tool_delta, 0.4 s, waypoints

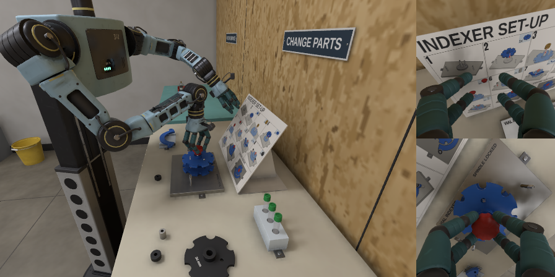R -48 407 753, 1 100 0, -70 0 -72, 19, tips 19 -18 130, 19 18 130, -19 19 130, -19 -19 130. L 116 297 943, 64 76 -11, -17 0 -99, 39, tips 19 27 131, 19 -28 131, -19 -27 131, -19 28 131. Base. Camera 1378, -1 44 90, 100 1 0

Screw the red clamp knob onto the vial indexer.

R500499502500500500517t500490500i500510500m500509500r500491500 L500500500500500501499t500500500i500499500m500500501r500500500 B500501500
